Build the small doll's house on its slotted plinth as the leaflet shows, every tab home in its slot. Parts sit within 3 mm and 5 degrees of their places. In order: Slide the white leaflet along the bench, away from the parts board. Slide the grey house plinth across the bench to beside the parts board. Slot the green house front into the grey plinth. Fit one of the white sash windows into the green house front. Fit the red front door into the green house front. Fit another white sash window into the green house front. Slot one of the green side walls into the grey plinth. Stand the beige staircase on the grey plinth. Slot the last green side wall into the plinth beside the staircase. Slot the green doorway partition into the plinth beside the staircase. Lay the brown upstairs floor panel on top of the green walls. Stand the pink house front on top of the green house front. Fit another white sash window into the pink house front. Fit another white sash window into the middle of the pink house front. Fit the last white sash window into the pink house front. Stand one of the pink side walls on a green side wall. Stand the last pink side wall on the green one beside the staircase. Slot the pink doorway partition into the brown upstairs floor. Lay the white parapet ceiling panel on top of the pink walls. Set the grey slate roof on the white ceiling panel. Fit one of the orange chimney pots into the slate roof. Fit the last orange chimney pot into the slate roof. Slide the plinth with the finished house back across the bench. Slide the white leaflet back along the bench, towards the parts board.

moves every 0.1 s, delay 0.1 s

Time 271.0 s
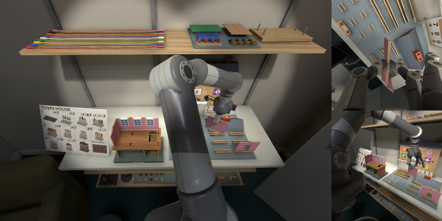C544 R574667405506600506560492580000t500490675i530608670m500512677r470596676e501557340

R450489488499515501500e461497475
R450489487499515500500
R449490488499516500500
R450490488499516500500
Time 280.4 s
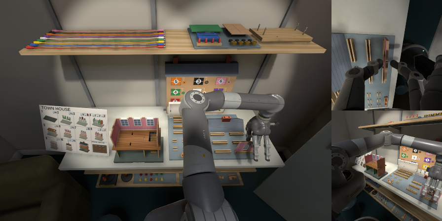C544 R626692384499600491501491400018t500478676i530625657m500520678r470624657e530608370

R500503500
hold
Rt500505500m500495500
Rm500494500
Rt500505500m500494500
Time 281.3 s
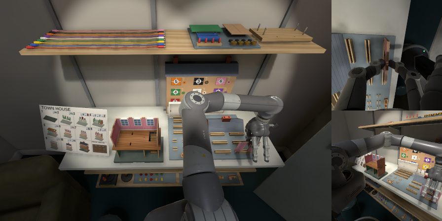C544 R626693384500600491501491400003t500485676i530625657m500512679r470624657e530609370

Rt500512494i500494505m500480490r500495505
Rt500520489i500493506m500469481r500493506
Rt500522488i500493506m500466479r500493506
Rt500522489i500492506m500466480r500492506
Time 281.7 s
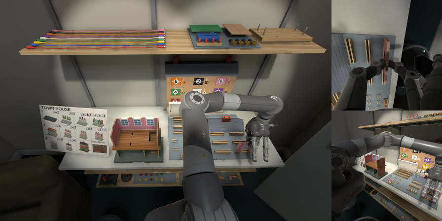C544 R626693384500600491501491400000t500487675i530620661m500510678r470620661e530609370

Ri500492506r500492506
Ri500492506r500492506
Ri500492505r500492505
Ri500492505r500492505
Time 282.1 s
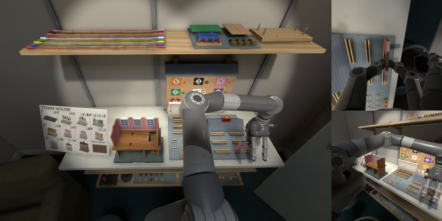C544 R626693384500600491501491400000t500487675i530611668m500510678r470611668e530609370

R500498500i500492505r500493504
R500489500i500492505r500493504
R497479500e495489498
R485475500500495500500i500497501r500495502e484485497
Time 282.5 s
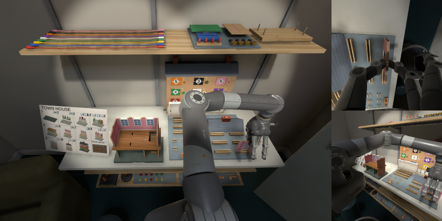C544 R626690384500600491501491400000t500487675i530601674m500510678r470602673e530607370

R472473501499490500500
R462472502499488500500i500499500r500496501
R458472502499488501500i500497501r500496502
R456472502499488501500
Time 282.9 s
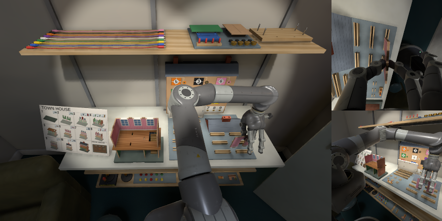C544 R610676385501600491518491402000t500487675i530598675m500510678r470596675e514595366

R455473502499488501500i500496501
R454475502499489501500e461480481
R454475502499489501500
R454476502499489501500
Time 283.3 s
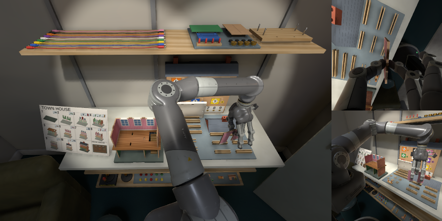C544 R592666386502600491533491406000t500487675i530594676m500510678r470595677e501588360

R453477502499489501500
R453477502499490501500
R453477503499490501500
R453477502499490501500e472486471
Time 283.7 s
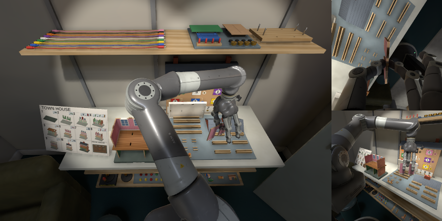C544 R571656387503600491548491413000t500487675i530594676m500510678r470594677e484579348

R453478502499489501500e474488470
R453478502499489501500
R453478502499490501500
R452479501499490501500
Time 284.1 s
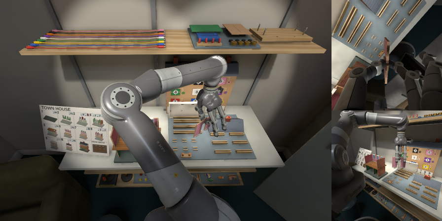C544 R548644388504600491563490423000t500487675i530594676m500510678r470594677e469571330

R452479501500489501500
R452480502500489501500
R452481501499490501500
R452482500499490501500
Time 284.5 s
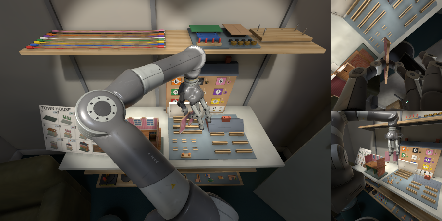C544 R526636388505600492575491434000t500487675i530594676m500510678r470594677e462567315

R451482500500489501500e490495473
R450484499501488501500
R450488498500488501500
R450492497500488501500
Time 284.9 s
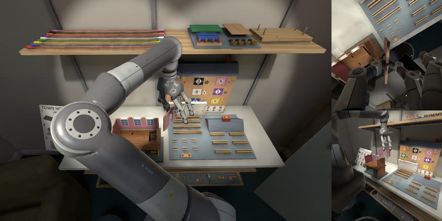C544 R506629388506600493584491447000t500487675i530594676m500510678r470594677e459565306

R450498497501488501500
R450507496501487501500
R451515495500487501500
R455524496500487500500
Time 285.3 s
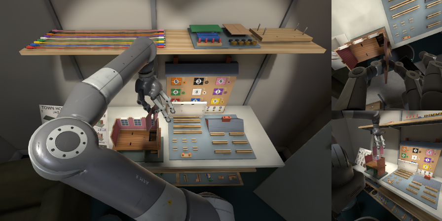C544 R481631386507600496594492467000t500487675i530594676m500510678r470594677e453567293

R459530496501487500500e483521487
R462534496501488500500
R465537497501488499500
R468538498500489499500
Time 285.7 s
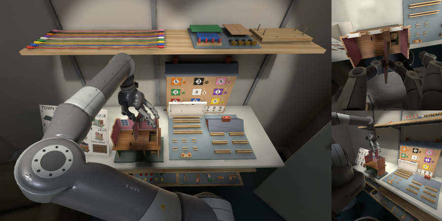C544 R466644385509600498598491484000t500487675i530594676m500510678r470594677e448575289

R470536498500490500500
R477529498501491500500
R484520499501494500500
R492509499
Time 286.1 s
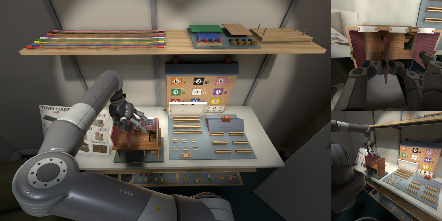C544 R454659384510599499599490498000t500487675i530594676m500510678r470594677e443584286

R498502500
hold
hold
hold
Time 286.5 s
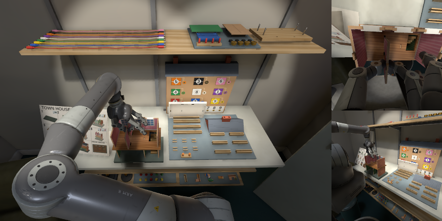C544 R452660384510599499599490499000t500487675i530594676m500510678r470594677e442585286

hold
R501500500500499500500
hold
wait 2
R500501505
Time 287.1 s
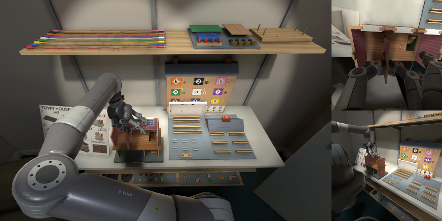C544 R452660384510599500599490500000t500487675i530594676m500510678r470594677e442585286

R500503510
R500504512
R500504511
R500505506
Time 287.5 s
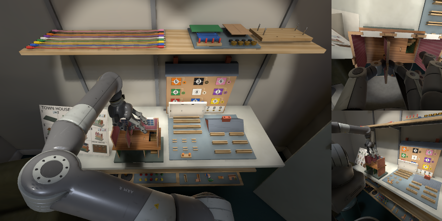C544 R452661388510599499599490500000t500487675i530594676m500510678r470594677e442586289

R501506502
hold
R500501499
hold
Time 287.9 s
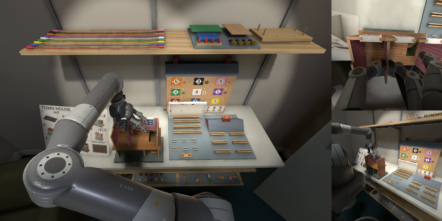C544 R452664389510599499599490500000t500487675i530594676m500510678r470594677e442588291

hold
R500503500
R500506500
hold
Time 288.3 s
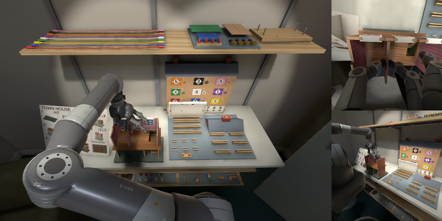C544 R452664389510599500599490500000t500487675i530594676m500510678r470594677e441588291

hold
hold
R500503500
hold
R500503500
